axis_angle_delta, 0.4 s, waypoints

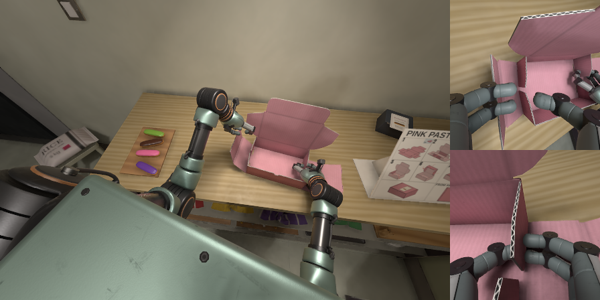R 611 -144 18, 78 21 -59, 19 -98 -9, 0, tips 0 -10 129, 12 6 129, -12 6 131. L 559 143 166, 38 -36 -85, -9 -93 36, 19, tips 0 18 129, 12 -18 131, -12 -18 131. Base. Camera 116 27 697, 52 23 -82, 41 -91 0

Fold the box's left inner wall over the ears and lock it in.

right position: -0.1 0.4 -1.1; rotation: 0.08 -0.98 0.16 1.0; thumb: 0.0 1.2 -0.8; index: 0.0 -0.9 -0.4; middle: 0.0 -1.0 -0.7
left position: -0.3 5.6 -5.7; rotation: -0.89 -0.41 -0.20 7.1; gripper: 1.0; thumb: 0.0 -0.4 0.0; index: 0.0 0.5 0.1; middle: 0.0 0.5 0.1
base: 0.0 0.0 0.0
